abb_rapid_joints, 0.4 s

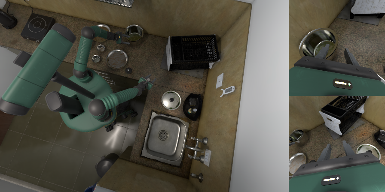R joints 47 9 47 127 86 14 72, 563 -133 362, 70 31 -65, 40 -91 0, 46. L joints 31 49 -8 103 106 39 17, 606 424 167, 74 -13 -66, -42 -86 -30, 60. Torso joints 757. Base. Camera 318 -447 1445, 10 19 -98, 86 -50 -1
T_ROB_R: MoveAbsJ [47.3,9.2,47.1,127.2,86.4,13.7,72.1], vmax, fine, tool0;
T_ROB_R: g_MoveTo 46.0;
T_ROB_L: MoveAbsJ [30.6,48.9,-7.7,102.6,105.9,38.9,16.8], vmax, fine, tool0;
T_ROB_L: g_MoveTo 60.1;
Set_torso [757.2];
Set_base [0.0,0.0,0.0];

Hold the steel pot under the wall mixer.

T_ROB_R: MoveAbsJ [47.2,9.3,47.1,127.1,86.5,13.7,72.0], vmax, fine, tool0;
T_ROB_L: MoveAbsJ [30.7,50.8,-7.6,101.3,108.3,38.5,15.0], vmax, fine, tool0;
